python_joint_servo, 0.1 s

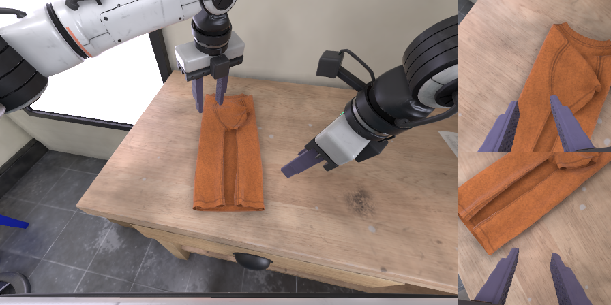R joints 91 56 -79 135 -93 82 37, 376 -142 258, 24 22 -94, 67 -74 0, 49. L joints 94 11 -83 74 78 -99 -87, 561 52 268, 21 11 -97, 53 -85 2, 48. Torso joints 346. Base. Head 0 52. Camera 145 0 587, 62 0 -79, 0 -100 0
right.servo_j([1.592, 0.978, -1.382, 2.353, -1.619, 1.438, 0.653])
right.gripper.move(0.049)
left.servo_j([1.639, 0.189, -1.443, 1.290, 1.356, -1.726, -1.513])
left.gripper.move(0.048)
torso.move(0.346)
base.move(0.000, 0.000, 0.000)
head.move(0.002, 0.906)

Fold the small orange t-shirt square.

right.servo_j([1.578, 0.983, -1.376, 2.359, -1.609, 1.417, 0.555])
left.servo_j([1.624, 0.229, -1.414, 1.359, 1.396, -1.771, -1.368])
